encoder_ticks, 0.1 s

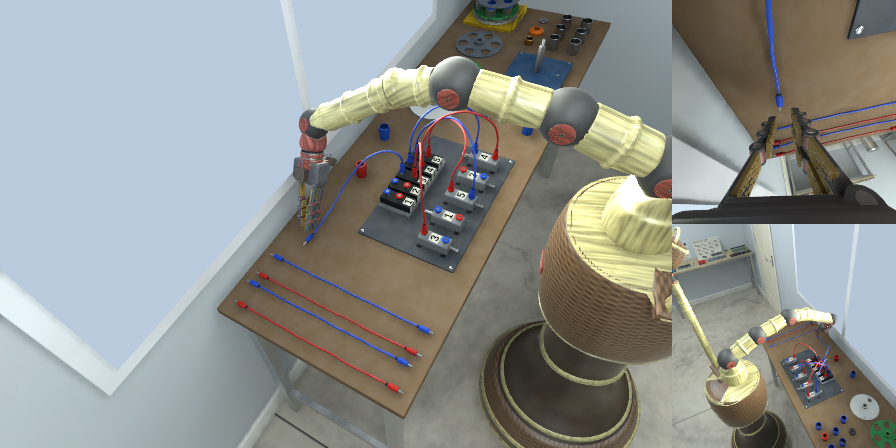R joints 8 70 1 53 36 63 -95, 842 35 925, 4 52 -85, -93 33 16, 23. Torso joints 325. Base. Camera 378 822 2012, 27 -57 -78, -95 -30 -11
2138,2846,2061,2648,2458,2765,967,23,325,0,0,2048

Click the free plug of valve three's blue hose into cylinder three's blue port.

2138,2877,2064,2625,2461,2761,962,23,325,0,0,2048
